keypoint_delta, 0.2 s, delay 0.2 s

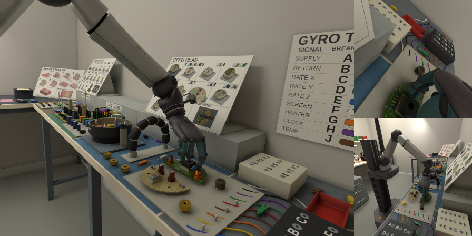R 54 243 533, 0 100 0, 69 0 -72, 38, tips 15 21 124, 23 73 126, 6 74 126, -10 41 66, -22 39 60. Base. Camera 1081, 1 21 98, 100 -7 0

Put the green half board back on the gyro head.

R500500500508501492492501509t500506500i500494500m500494500r500500500l500500499 B500500500
